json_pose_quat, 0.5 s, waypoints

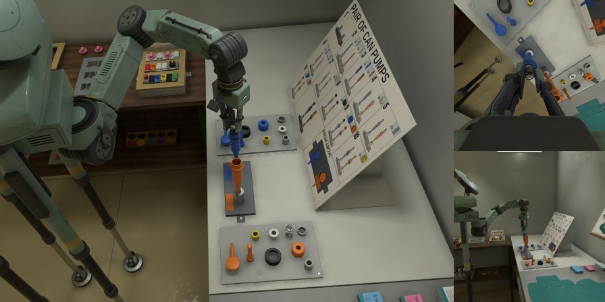R 629 -22 239, 0 0 -100, 65 -76 0, 19. Base. Camera 505 -793 1053, 8 64 -77, 98 -20 -7
{"arm": {"position": [0.629, -0.022, 0.239], "rotation": [0.000, -0.938, -0.348, 0.001], "gripper": 0.019}, "base": [0.000, 0.000, 0.000]}

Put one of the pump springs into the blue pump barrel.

{"arm": {"position": [0.628, -0.022, 0.226], "gripper": 0.015}}
